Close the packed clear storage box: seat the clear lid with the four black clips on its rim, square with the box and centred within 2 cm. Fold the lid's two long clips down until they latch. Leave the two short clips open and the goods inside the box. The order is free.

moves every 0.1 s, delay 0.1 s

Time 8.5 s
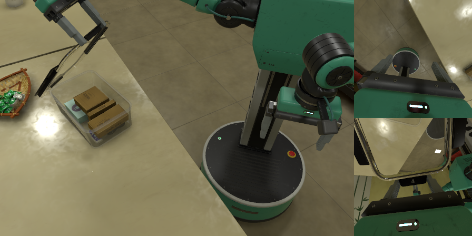C548 R447603410559573467548500587072e454595506 L563630349500600500404500527110e657588358

R481505516500517500500e493544510
R484505514500515500500e492550501
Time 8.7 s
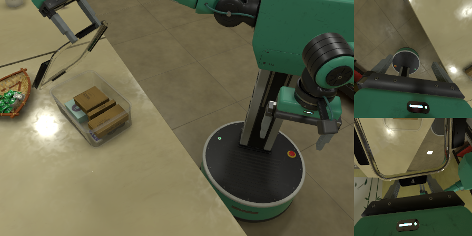C548 R442605413555573459560500580072e452606509 L563630349500600500404500527110e657588358

R487505512500512501500
R490504510500509501500
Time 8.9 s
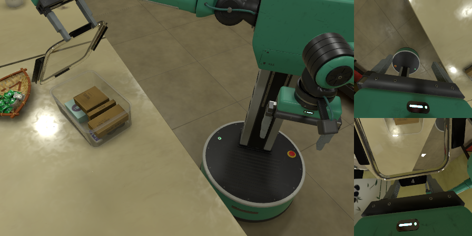C548 R438606415550573454568500573072e450619507 L563630349500600500404500527110e657587358

R494503507500506501500
R496502506501504501500
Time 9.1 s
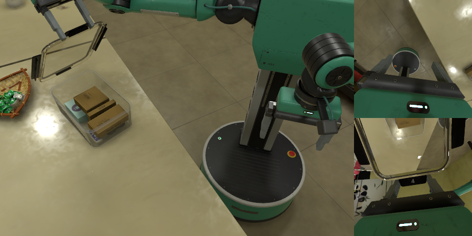C548 R436607416548573451572500570072e450627503 L563630349500600500404500527110e657588358

R499500505501503501500
hold
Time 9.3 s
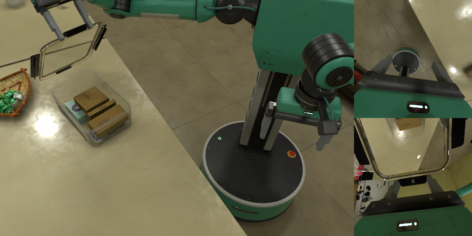C548 R435607417546573450574500568072e450629502 L563630349500600500404500527110e657587358

hold
hold
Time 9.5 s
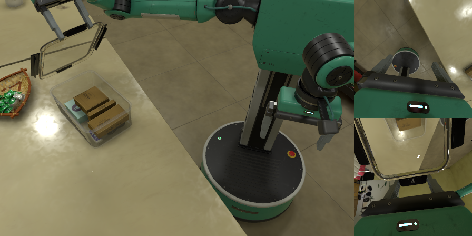C548 R435607417546573450574500568072e450629502 L563630349500600500404500527110e657587358

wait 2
R503498503
hold
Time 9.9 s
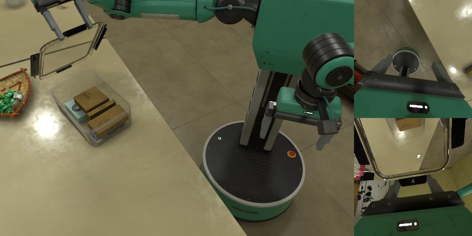C548 R435607417546573450574500568072e450629502 L563630349500600500404500527110e657587358

hold
hold
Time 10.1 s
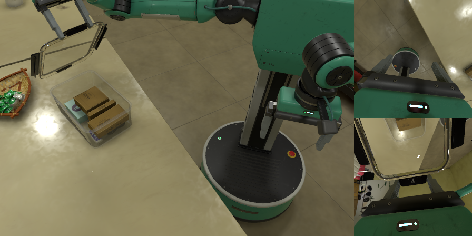C548 R435607418546573450574500568072e450629502 L563630349500600500404500527110e657587358

R501505502
R500512502
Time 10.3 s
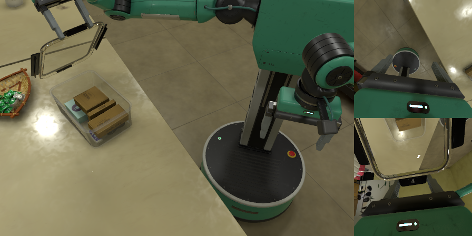C548 R435608418546573450574500568072e450631501 L563630349500600500404500527110e657587358

R499519503e502519498
R499523503e503518502
